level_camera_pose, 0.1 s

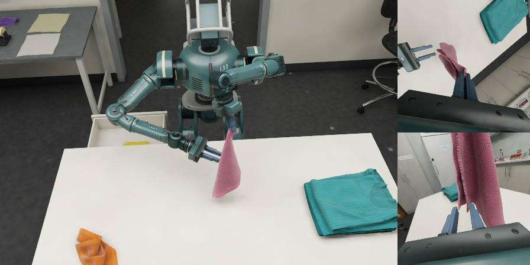R 34 1291 1121, 91 15 -39, -39 0 -92, 26. L 87 1060 1062, 23 94 -25, 63 -34 -70, 3. Base. Camera 2281, -3 71 70, 100 4 0
R508823530591515461461500408026 L522765515523594475563466430003 B500500500

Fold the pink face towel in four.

R512823529591515461461500408026 L522765515522594475563466430000
